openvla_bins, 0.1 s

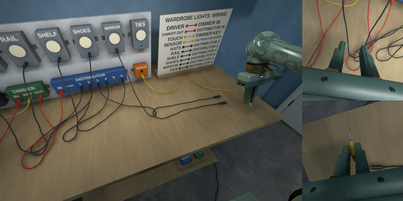R 400 -1 557, 12 88 46, -95 23 -20, 10. L -447 37 340, -19 26 95, 94 -24 25, 27. Base. Head -20 45. Camera 469, 0 -71 -71

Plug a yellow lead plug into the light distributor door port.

112 128 124 136 144 145 0 128 128 128 128 128 128 61 128 128 128 128 128
